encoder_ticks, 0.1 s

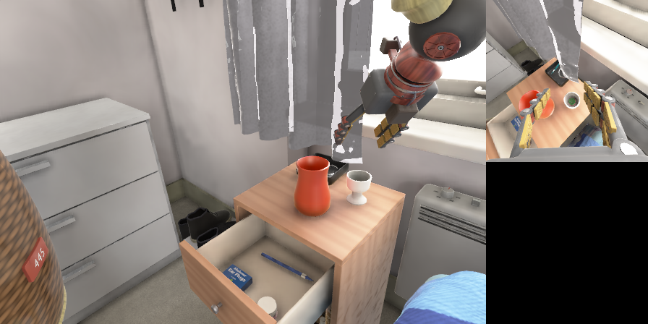R joints 5 64 1 75 -125 -51 -121, 782 118 767, 11 63 -77, 97 -22 -5, 75. Torso joints 188. Camera 427 -353 1011, 19 87 -46, 96 -26 -9
2100,2777,2055,2906,629,1465,667,75,188

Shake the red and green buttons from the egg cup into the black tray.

2117,2863,2045,2810,636,1380,599,75,188
